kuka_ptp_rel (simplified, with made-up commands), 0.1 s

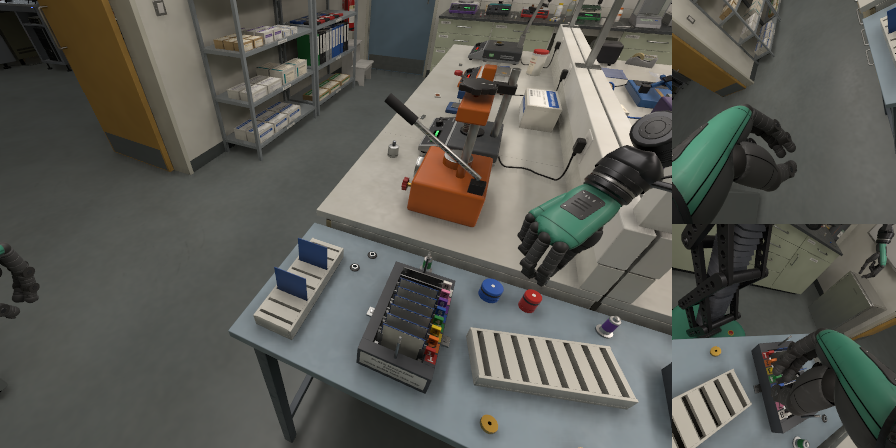R joints 60 70 -59 88 118 -95 -94, 396 -339 267, -1 1 -100, -35 94 1, 9, tips 15 35 124, 24 59 125, 6 59 125, -10 40 66, -22 39 60. L joints -11 36 37 127 49 -92 -3, 363 429 277, 1 1 -100, -100 0 -1, 9, tips 14 -35 124, 23 -58 126, 6 -59 125, -10 -41 66, -21 -40 59. Torso joints 441. Base. Head -2 41. Camera 86 -4 649, 75 -3 -66, -4 -100 0

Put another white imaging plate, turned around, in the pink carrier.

R: GRIP(9.4)
L: GRIP(8.4)
SET_base({forward -0.2, left 7.7, turn_left 3.59})
